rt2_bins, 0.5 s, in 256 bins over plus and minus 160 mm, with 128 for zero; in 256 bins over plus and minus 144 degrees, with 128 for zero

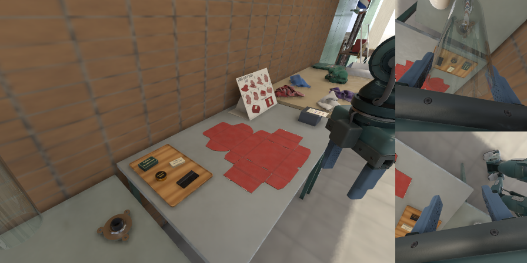R 330 -310 430, -1 0 -100, -100 9 1, 64. L 397 330 488, 26 -21 -94, 62 79 0, 84. Base. Head -8 32. Camera 119 -12 685, 84 -12 -53, -14 -99 0

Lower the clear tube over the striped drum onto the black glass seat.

0 128 128 128 128 128 128 106 128 128 128 128 128 128 72 108 116 140 128 128
